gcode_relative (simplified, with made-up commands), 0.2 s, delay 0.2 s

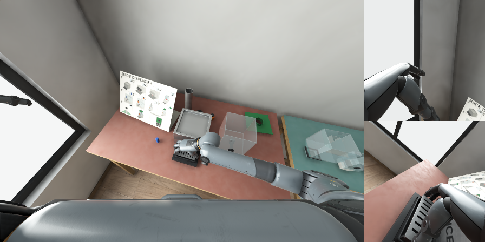R 387 -16 48, 2 6 -100, 28 96 6, 96, tips 18 -25 116, 29 100 124, 6 99 123, -17 99 122. L 374 460 534, 75 -7 -66, -42 -82 -38, 96, tips 17 13 122, 29 -106 123, 6 -107 125, -18 -107 121. Base. Head 0 55. Camera 123 0 751, 57 0 -82, 0 -100 0

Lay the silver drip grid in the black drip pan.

T1 M100 (thumb) 0.2 -2.4 -1.0
T1 M100 (index) 0.0 2.0 -0.2
T1 M100 (middle) 0.0 2.2 -0.1
T1 M100 (ring) -0.1 2.2 -0.2
